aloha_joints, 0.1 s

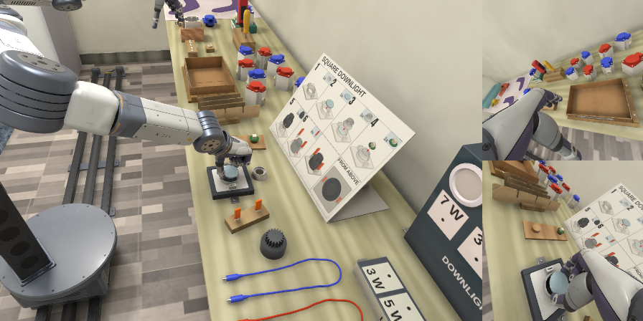R joints 67 102 -100 93 117 -23 -34, 390 -609 851, 1 0 -100, 100 8 1, 28, tips 15 16 125, 15 75 126, 6 44 71, -10 40 63, -21 39 58. L joints 75 2 -60 81 34 -99 60, 621 -67 1056, 0 0 -100, -100 0 0, 96, tips 15 12 123, 21 -106 124, 4 -106 125, -13 -107 122, -28 -104 102. Torso joints 698. Base. Camera -83 -1058 1468, 56 49 -67, 68 -73 4
[1.314, 0.030, -1.055, 1.412, 0.592, -1.729, 1.044, 1.00, 0.015, 0.012, 0.123, 0.021, -0.106, 0.124, 0.004, -0.106, 0.125, -0.013, -0.107, 0.122, -0.028, -0.104, 0.102, 1.170, 1.776, -1.738, 1.615, 2.051, -0.404, -0.598, 0.30, 0.015, 0.016, 0.125, 0.015, 0.075, 0.126, 0.006, 0.044, 0.071, -0.010, 0.040, 0.063, -0.021, 0.039, 0.058, 0.698, 0.000, 0.000, 0.000]

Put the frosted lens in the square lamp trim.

[1.314, 0.030, -1.055, 1.411, 0.592, -1.729, 1.044, 1.00, 0.015, 0.012, 0.123, 0.021, -0.106, 0.124, 0.004, -0.106, 0.125, -0.013, -0.107, 0.122, -0.028, -0.104, 0.102, 1.177, 1.774, -1.746, 1.610, 2.067, -0.408, -0.621, 0.26, 0.015, 0.018, 0.125, 0.015, 0.073, 0.126, 0.006, 0.044, 0.072, -0.010, 0.040, 0.063, -0.021, 0.039, 0.058, 0.698, 0.000, 0.000, 0.000]
